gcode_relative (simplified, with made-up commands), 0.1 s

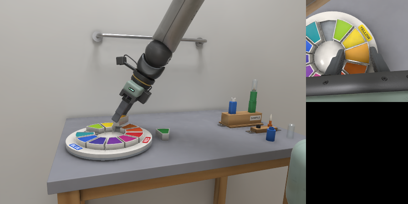R 566 356 843, 26 46 -85, 87 -50 0, 50. Camera -70 452 1009, 94 -30 -19, -30 -95 2

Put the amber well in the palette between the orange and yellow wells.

G91 G1 X0.1 Y0.2 Z-4.0 A0.0 B0.0 C0.0 S39.8
